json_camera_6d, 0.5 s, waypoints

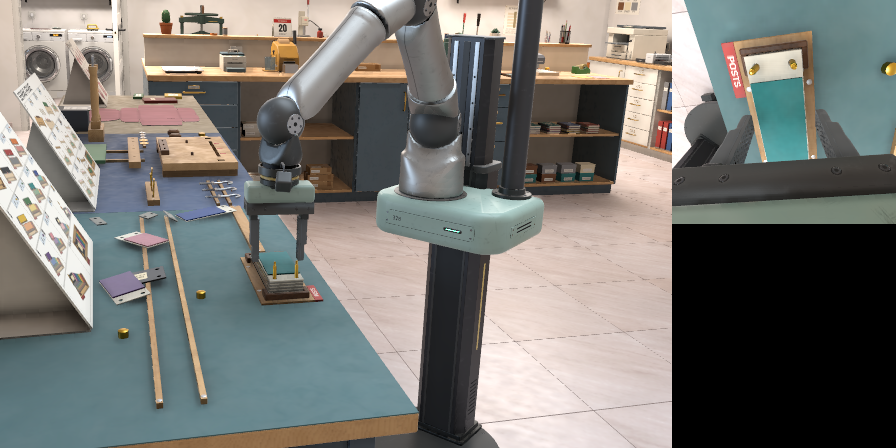R -98 49 1298, -4 96 28, -97 2 -23, 65. Camera 471, 4 -96 -28
{"arm": {"position": [-0.098, 0.049, 1.298], "rotation": [0.225, 0.280, -0.933, -0.973, 0.021, -0.229], "gripper": 0.065}}

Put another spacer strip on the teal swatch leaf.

{"arm": {"position": [-0.198, 0.002, 1.453], "rotation": [-0.313, 0.130, -0.941, -0.926, -0.263, 0.272], "gripper": 0.065}}
